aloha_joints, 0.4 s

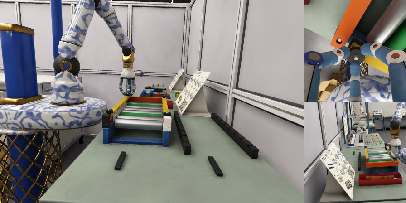R joints -23 13 26 127 -9 41 143, 299 250 119, 0 0 -100, 2 -100 0, 22, tips 0 -18 146, 20 7 146, -16 9 145. Torso joints 570. Base. Camera 487 -838 286, -3 98 -19, 100 4 4
[-0.394, 0.234, 0.451, 2.217, -0.150, 0.719, 2.499, 0.16, 0.000, -0.018, 0.146, 0.020, 0.007, 0.146, -0.016, 0.009, 0.145, 0.570, 0.000, 0.000, 0.000]

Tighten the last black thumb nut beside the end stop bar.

[-0.391, 0.234, 0.452, 2.213, -0.151, 0.723, 2.488, 0.19, 0.000, -0.022, 0.146, 0.022, 0.008, 0.146, -0.017, 0.011, 0.145, 0.570, 0.000, 0.000, 0.000]
